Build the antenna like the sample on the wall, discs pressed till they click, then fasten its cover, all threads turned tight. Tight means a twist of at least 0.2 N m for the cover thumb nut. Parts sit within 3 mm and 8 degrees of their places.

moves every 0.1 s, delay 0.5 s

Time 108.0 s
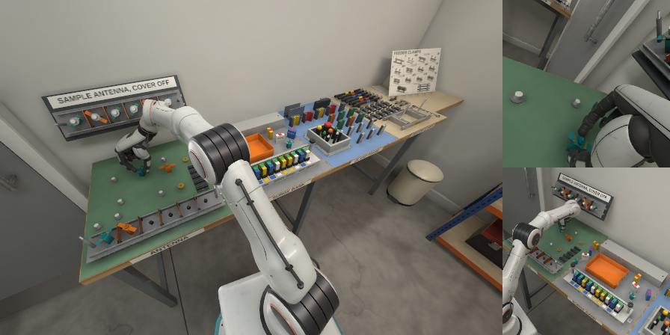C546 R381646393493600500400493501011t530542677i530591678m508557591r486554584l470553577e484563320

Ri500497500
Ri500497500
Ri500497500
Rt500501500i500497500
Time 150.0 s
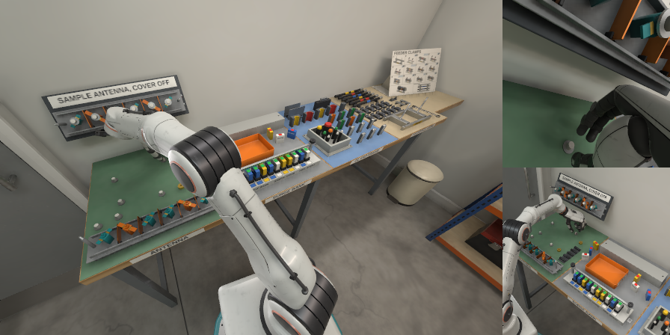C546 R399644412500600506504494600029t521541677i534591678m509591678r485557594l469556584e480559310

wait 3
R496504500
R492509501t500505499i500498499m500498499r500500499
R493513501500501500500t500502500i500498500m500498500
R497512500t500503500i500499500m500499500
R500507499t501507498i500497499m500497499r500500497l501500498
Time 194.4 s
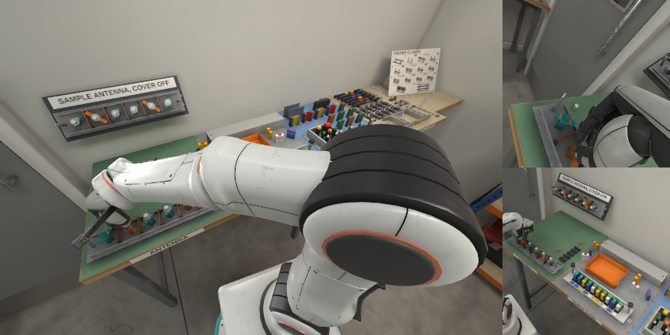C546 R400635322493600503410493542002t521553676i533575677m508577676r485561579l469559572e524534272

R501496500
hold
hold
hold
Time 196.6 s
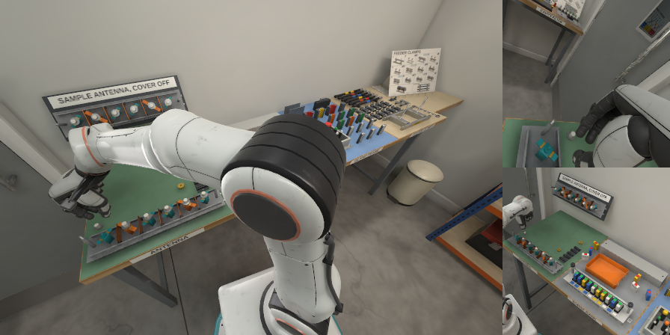C546 R379627328496600500400496501020t521546676i533587678m509587678r486557591l469556581e503538284

R501518500l501499501
hold
hold
hold
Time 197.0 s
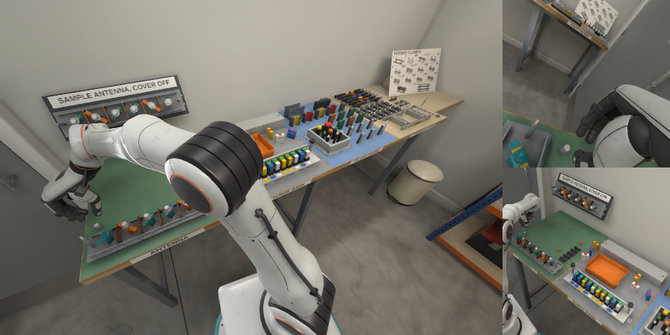C546 R368638331496600499402496479021t521546676i533588678m509587678r486557594l469556583e489546293

hold
R502505495
R503510491
R502512492
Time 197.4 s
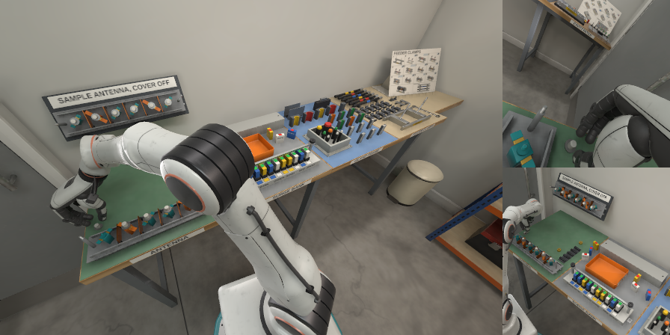C546 R367644332494600499403494478021t521546676i533588678m509587678r486557594l470555584e486548295

R501511496
R502507499
hold
R501501500
hold
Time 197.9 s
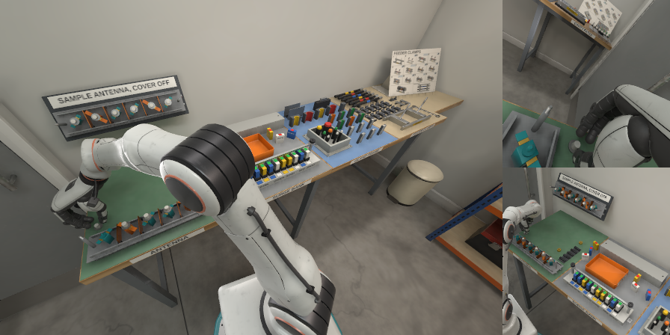C546 R367647330494600499403494478021t521546676i533588678m509587678r486557594l470555585e486548294

Rt500501501i500497500m500497500
R501500500t500503501i500495500m500495500
R501499500t500504501i500494500m500495500
Rt500506500i500494500m500495500
Rt500507500i500494500m500495500
Rt500507500i500494500m500494500
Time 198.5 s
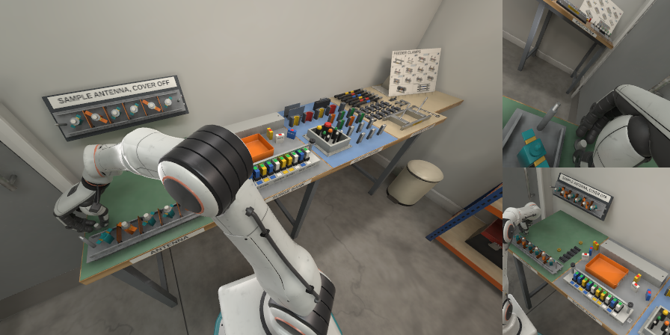C546 R367650329494600499403494478020t521546676i533588678m509587678r486557594l470555585e485548294

Rt500504500i500494500m500494500
Rt500505498i500498499m500498499
Rt501509496i499498498m499497497r500500497l500501498
Rt501513495i499497498m499496497r500500496l501501496
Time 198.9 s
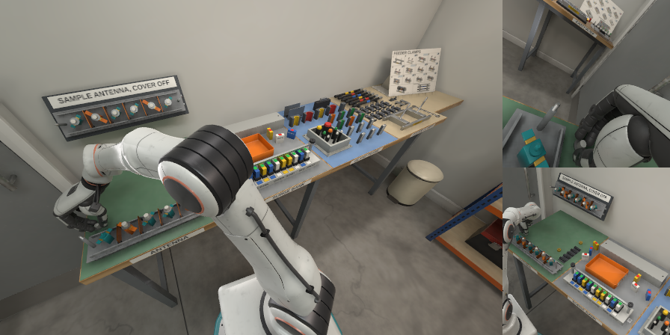C546 R367649329494600499403494478009t521551677i534581678m509581678r486557594l470555585e486548294

Rr500500496
R501497500t501510497i499495498r500500496l501501496
R501488500r500500496l501501497
R501475499r500501496l501501497
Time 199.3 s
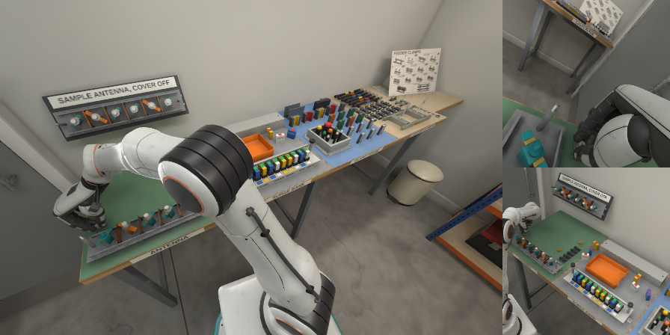C546 R367649329494600499403494478004t521552678i534577678m509578679r486557594l470555584e486548294

R504457497500503500500r500501496l500501497
R508447495500507500500
R513452491500514500500r500501496l500501497
R518464486500520500500
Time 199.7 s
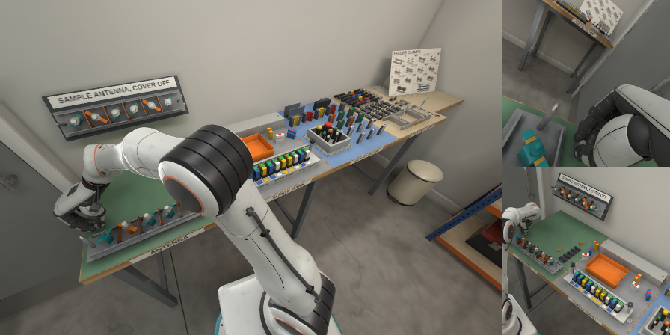C546 R368649329494600499403494478002t521554676i534577678m509578678r486557588l470557579e486548294

R520475484500522500500r499501497l500501497
R519487486500521499500
R517497487500519499500r499502498
R517500487501518499500
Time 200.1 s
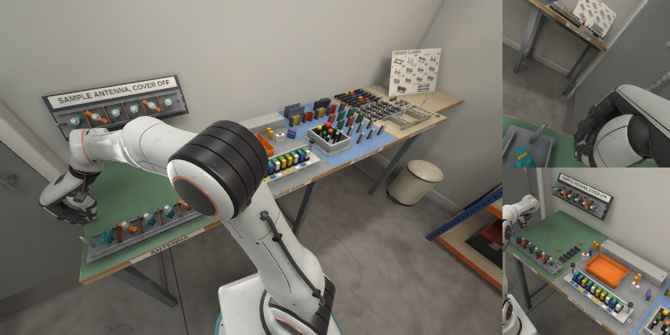C546 R369630328494600499401494486002t521554676i534577678m509578678r486558584l470558576e495542288

R517501487501518499500
R517505487501519499500
R516508487500518499500
R514510488500516500500
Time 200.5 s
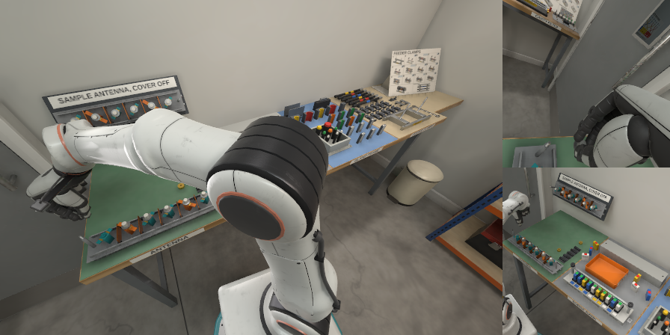C546 R377622322494600500402494519002t521554676i534577678m509578678r486559581l469559573e508536279

R510516493501511500500
R505521497
R502514499
R501505499500500499500
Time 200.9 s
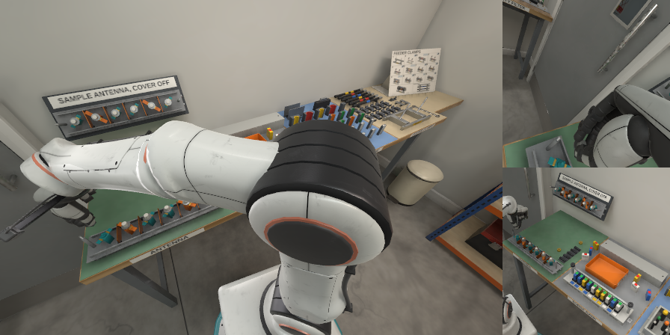C546 R384623316494600502411494546002t521554676i534577678m509578678r485560580l469559572e516534274

hold
hold
hold
hold
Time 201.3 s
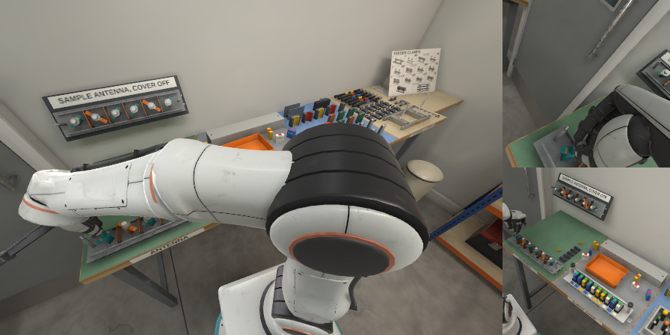C546 R388630314494600503418493557002t521554676i534577678m509578678r485560580l469559572e517534274

R501499501
hold
R501499501
Rt500509498r500501499
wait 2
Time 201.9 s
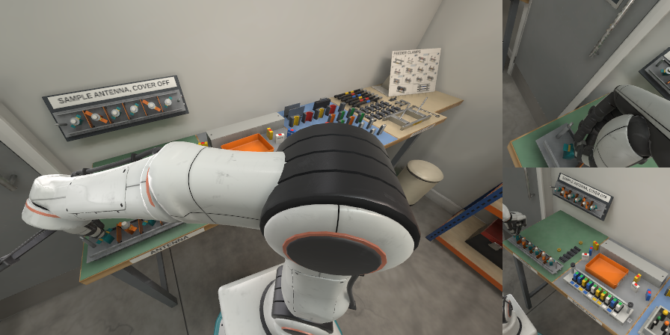C546 R388631314495600504418494557002t521554676i534577678m509578678r485560580l469559572e516535274

R501501500
R501503500
R501505500
R501505500
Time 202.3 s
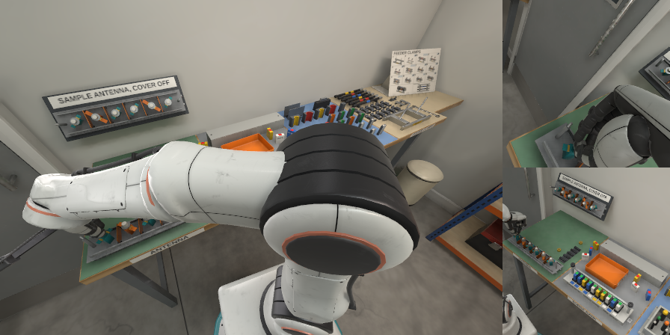C546 R388631314495600503418494557002t521554677i534577678m509578678r486561580l469559572e516535274

R501505500
R501505500
R501503500
R501501500
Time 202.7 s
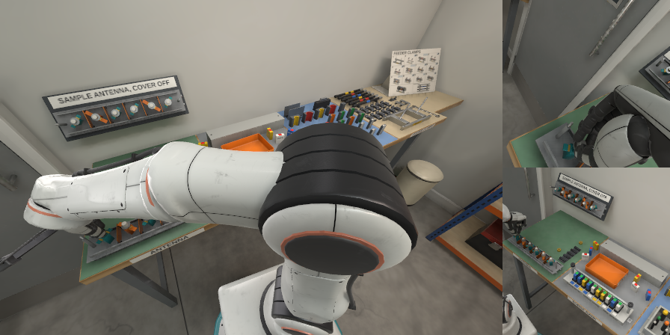C546 R387632314495600503418494557002t521554677i534577678m509578678r486561579l469559572e516535274

hold
hold
R501505500
R501509500
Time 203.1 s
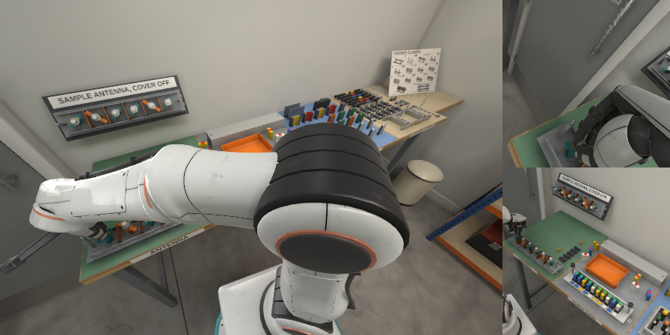C546 R388634314495600504418494557002t521554677i534577678m509578678r486561579l469559572e515535274

R502512500
R502515500499500500500
R502517500t501511496
R502517500
hold
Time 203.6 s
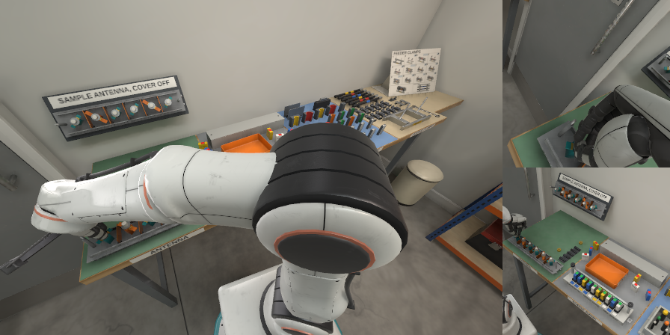C546 R387634314495600504418493557002t521554677i534577678m509577677r486561579l469559572e514535274

hold
R502511499
R502505499
R502500500
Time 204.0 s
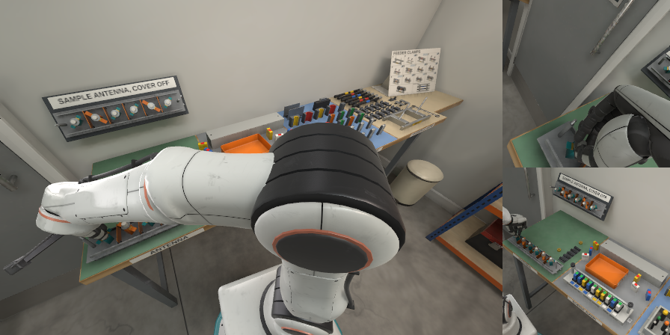C546 R387635314493600504418492557002t521554677i534576677m508577676r486561579l469559572e514535274

R502496500
R502495500
hold
hold
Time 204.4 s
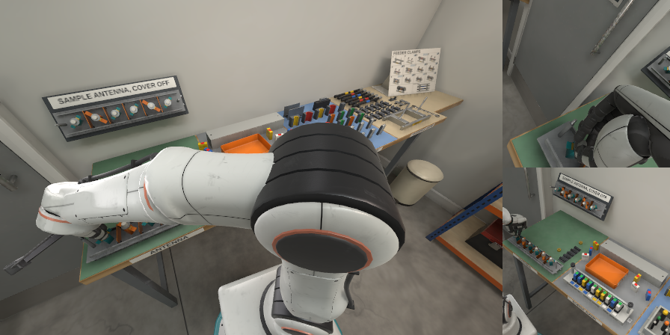C546 R387635314494600504418493557002t521554676i534576677m508577676r486561579l469559572e514535274

hold
R501500500t501507498i499496499
R501501500t500502500i500499500m500499500
Rt500499500i500501500m500501500
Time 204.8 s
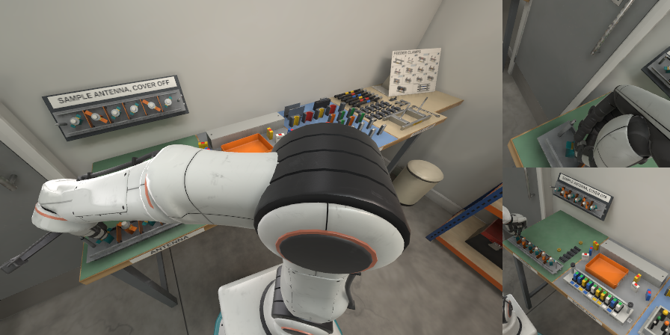C546 R388634314495600503418494557002t521555676i534577678m509578677r486561579l469559572e515535274

R501499500t500499500i500502500m500502500
R501490500t500499500i500502500m500502500
R502480503t500498500i500503500m500503500
R510480521501502501500t500495500i500507500m500506500r500499502l500499502
R519489541501503501500t500489500i500512500m500511500
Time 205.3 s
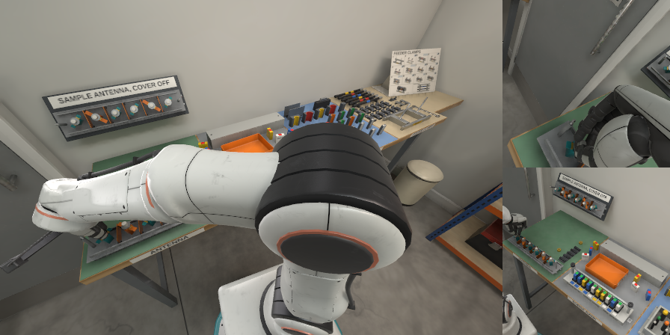C546 R388634314495600503418494557003t521554677i534577678m509578678r486561579l469559572e515535274

R523495553501504501500t500485500i500515500m500515500r500497508l501497507
R525498556501505501500t500483500i500517500m500517500r500498506l501498505
R526500558501505501500t501482500i500517500m500517500l502497505
R526500558502504501500t501482500i500517500m500517500r500500503l501498504
